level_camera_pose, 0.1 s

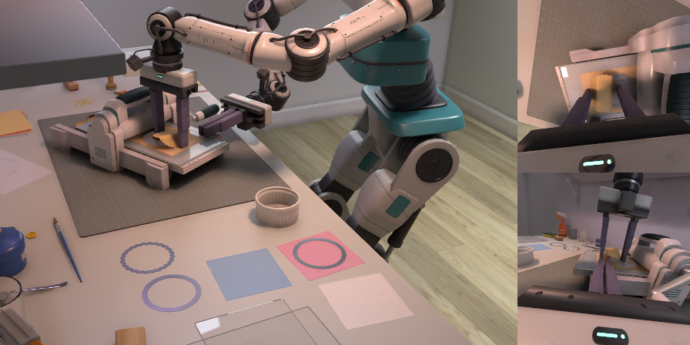R -114 622 1382, -64 3 -77, -77 0 64, 4. L -189 622 1337, 0 100 -1, -81 0 59, 59. Camera 698, 1 47 88, 100 -1 0
R471656595436503423423500564004 L453656584500600499419500559059

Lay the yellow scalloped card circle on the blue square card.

R471660596436509424423500564007 L454662583501600499419501559051
